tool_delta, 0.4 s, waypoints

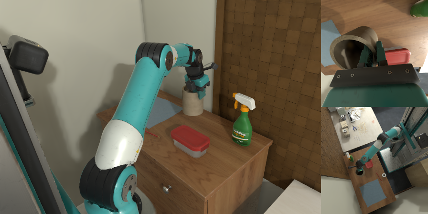R 140 507 980, 20 97 16, 64 0 -77, 14. Camera 698, -3 50 87, 100 7 0

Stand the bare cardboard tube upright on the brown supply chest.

R503473561501501500486
